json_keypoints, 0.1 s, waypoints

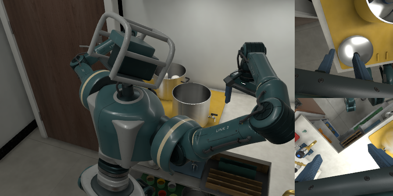R 327 -257 353, 0 0 -100, 0 100 0, 110. L 397 444 212, 0 0 -100, -2 -100 0, 43. Base. Camera -426 -634 951, 53 63 -57, 74 -67 -4
{"right": {"points": [327.2, -256.9, 473.1, 327.4, -321.9, 353.1, 327.3, -191.9, 353.2]}, "left": {"points": [396.8, 444.4, 331.9, 396.6, 412.5, 212.0, 398.1, 475.4, 211.8]}, "base": [0.0, 0.0, 0.000]}

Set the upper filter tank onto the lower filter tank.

{"right": {"points": [327.2, -257.2, 472.7, 327.2, -322.1, 352.6, 327.2, -192.1, 352.8]}, "left": {"points": [419.9, 409.9, 331.9, 437.0, 384.8, 212.0, 403.9, 434.8, 211.8]}, "base": [0.0, -0.1, 0.000]}
